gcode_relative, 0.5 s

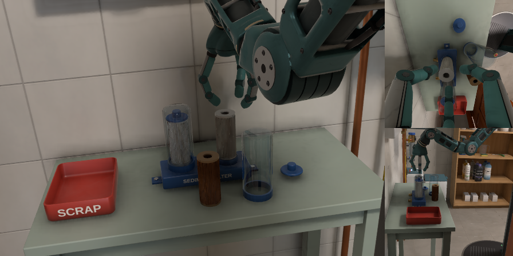R 568 204 177, 0 0 -100, -97 26 0, 52, tips 0 -35 153, 29 17 152, -30 17 152. Camera -214 147 454, 90 17 -40, 15 -99 -7

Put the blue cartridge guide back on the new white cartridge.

G91 G1 X-5.7 Y-92.5 Z-36.2 A0.1 B-0.2 C-5.1 S52.7
